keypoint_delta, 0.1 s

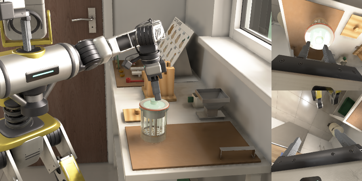R -307 220 808, 0 100 0, 70 0 72, 110. L 71 466 1143, 18 98 2, -9 0 100, 42. Base. Camera 1409, 0 37 93, 100 0 0

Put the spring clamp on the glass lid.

R500500500 L535488482496502500494502500
